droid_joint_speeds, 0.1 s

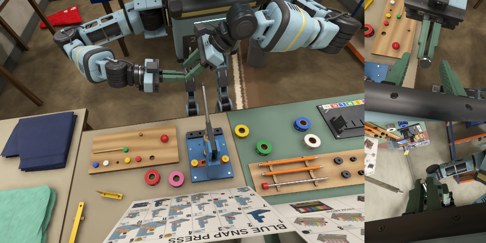R joints 98 80 -70 127 -23 42 108, 392 -166 260, 5 98 -20, -100 5 0, 6. L joints 122 14 -73 106 -82 61 2, 394 -138 285, -4 -71 -70, -100 4 1, 52. Torso joints 398. Base. Camera 874 -173 734, -54 -2 -84, 11 99 -9

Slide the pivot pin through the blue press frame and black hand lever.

[0.00, 0.00, 0.00, 0.00, 0.00, 0.00, 0.00, 1.00, 0.00, 0.00, 0.00, 0.01, -0.01, 0.00, 0.01, 0.88, 0.000, 0.000, 0.000, 0.00]
